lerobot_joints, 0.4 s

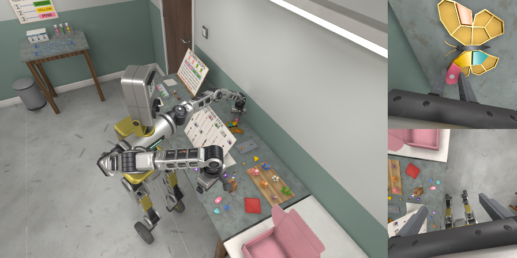R joints 136 0 -124 49 -36 100 -140, 489 -32 466, 0 0 -100, 0 -100 0, 110. L joints 77 89 -148 35 -23 57 -127, 118 763 31, 0 -1 -100, -78 -63 1, 26. Torso joints 469. Base. Camera 751 -415 1296, -46 50 -73, 73 68 0
{"right_j1.pos": 135.7, "right_j2.pos": -0.5, "right_j3.pos": -123.6, "right_j4.pos": 48.6, "right_j5.pos": -36.1, "right_j6.pos": 100.3, "right_j7.pos": -140.1, "right_grip.pos": 100, "left_j1.pos": 77.1, "left_j2.pos": 88.7, "left_j3.pos": -147.8, "left_j4.pos": 35.2, "left_j5.pos": -23.2, "left_j6.pos": 57.2, "left_j7.pos": -126.6, "left_grip.pos": 24, "t1.pos": 468.6, "forward.pos": 0.0, "left.pos": 0.0, "turn_left.pos": 0.0}

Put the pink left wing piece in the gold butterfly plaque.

{"right_j1.pos": 135.6, "right_j2.pos": -0.7, "right_j3.pos": -123.5, "right_j4.pos": 48.3, "right_j5.pos": -36.1, "right_j6.pos": 100.4, "right_j7.pos": -140.1, "right_grip.pos": 100, "left_j1.pos": 63.4, "left_j2.pos": 83.9, "left_j3.pos": -147.7, "left_j4.pos": 30.3, "left_j5.pos": -6.9, "left_j6.pos": 57.6, "left_j7.pos": -132.1, "left_grip.pos": 19, "t1.pos": 468.6, "forward.pos": -0.2, "left.pos": 0.0, "turn_left.pos": 0.0}
